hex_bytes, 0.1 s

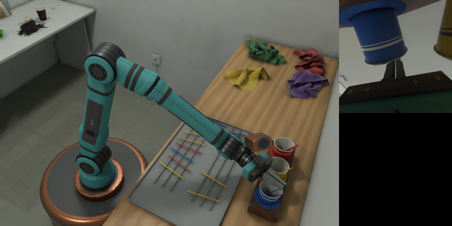R 372 836 569, 64 0 -77, 77 0 64, 5. Camera 977, 0 67 74, 100 0 0

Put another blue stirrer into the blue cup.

8047FC7FD800800800F06
